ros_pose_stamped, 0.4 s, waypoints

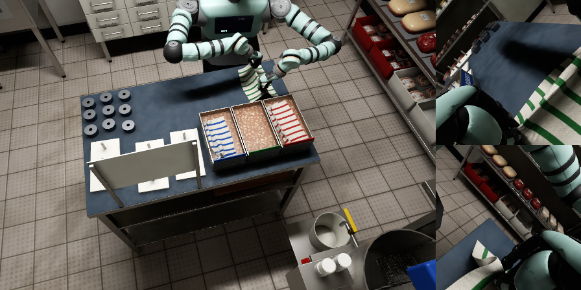R 325 87 909, -1 0 -100, -17 99 0, 0, tips 15 34 103, 18 45 104, 3 38 105. L 477 111 912, 0 0 -100, -18 98 0, 0, tips 13 -36 103, 16 -46 105, 4 -42 104. Base. Camera 1436 -189 2075, -50 4 -87, 8 100 0
right_pose: {position: {x: 0.3247, y: 0.0871, z: 0.9091}, orientation: {x: 0.085, y: -0.996, z: -0.002, w: 0.003}}
right_gripper: {position: 0.0000}
right_thumb: {thumb_x: 0.0145, thumb_y: 0.0342, thumb_z: 0.1027}
right_index: {index_x: 0.0185, index_y: 0.0446, index_z: 0.1043}
right_middle: {middle_x: 0.0033, middle_y: 0.0377, middle_z: 0.1053}
left_pose: {position: {x: 0.4769, y: 0.1114, z: 0.9116}, orientation: {x: -0.088, y: 0.996, z: 0.001, w: 0.002}}
left_gripper: {position: 0.0000}
left_thumb: {thumb_x: 0.0126, thumb_y: -0.0355, thumb_z: 0.1028}
left_index: {index_x: 0.0157, index_y: -0.0464, index_z: 0.1053}
left_middle: {middle_x: 0.0036, middle_y: -0.0416, middle_z: 0.1035}
base: {forward: 0.0000, left: 0.0000, turn_left: 0.000}

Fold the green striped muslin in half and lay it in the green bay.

right_pose: {position: {x: 0.3250, y: 0.0864, z: 0.9130}, orientation: {x: 0.085, y: -0.996, z: -0.001, w: 0.003}}
right_thumb: {thumb_x: 0.0147, thumb_y: 0.0466, thumb_z: 0.0977}
right_index: {index_x: 0.0172, index_y: 0.0356, index_z: 0.1004}
right_middle: {middle_x: 0.0043, middle_y: 0.0317, middle_z: 0.1015}
left_pose: {position: {x: 0.4780, y: 0.1116, z: 0.9151}, orientation: {x: -0.088, y: 0.996, z: 0.001, w: 0.003}}
left_thumb: {thumb_x: 0.0145, thumb_y: -0.0495, thumb_z: 0.0968}
left_index: {index_x: 0.0163, index_y: -0.0332, index_z: 0.0994}
left_middle: {middle_x: 0.0039, middle_y: -0.0396, middle_z: 0.1023}
base: {forward: 0.0000, left: -0.0001, turn_left: 0.000}
